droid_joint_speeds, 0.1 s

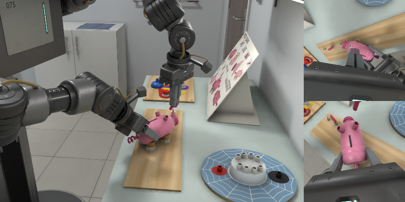R joints 71 29 -93 107 -34 -25 -94, 531 -4 836, 34 62 -71, 88 -47 1, 65. L joints 108 -10 -131 60 -65 39 -39, 601 45 931, -8 7 -99, -32 -95 -4, 4. Torso joints 700. Camera 832 -777 1305, -32 86 -40, 94 35 1

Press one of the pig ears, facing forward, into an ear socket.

[-0.02, 0.00, -0.01, -0.01, 0.02, 0.00, -0.02, 0.50, -0.13, 0.05, 0.22, 0.04, -0.05, -0.22, -0.38, 1.00, 0.009]
